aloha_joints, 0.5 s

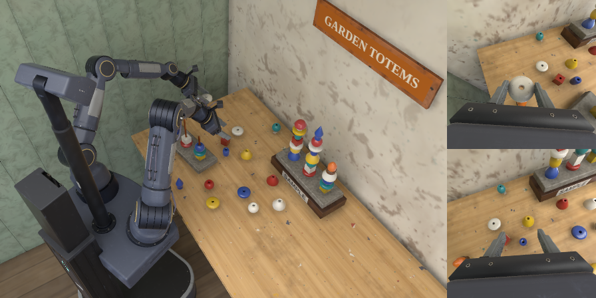R joints -43 45 -23 94 -55 46 100, 568 -108 161, 50 -39 -78, -61 -79 0, 68. L joints 3 48 7 73 18 32 -67, 686 102 148, 47 -53 -71, -75 -66 0, 54. Torso joints 475. Base. Camera -354 -837 1428, 50 40 -76, 62 -78 0
[0.056, 0.845, 0.116, 1.270, 0.322, 0.550, -1.175, 0.49, -0.746, 0.779, -0.402, 1.647, -0.959, 0.805, 1.742, 0.62, 0.475, 0.000, 0.000, 0.000]

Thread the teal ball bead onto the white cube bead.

[0.103, 0.481, 0.146, 1.600, 0.344, 0.606, -1.183, 0.40, -0.423, 0.871, -0.303, 1.367, -0.979, 0.611, 1.334, 0.62, 0.476, 0.000, 0.000, 0.000]
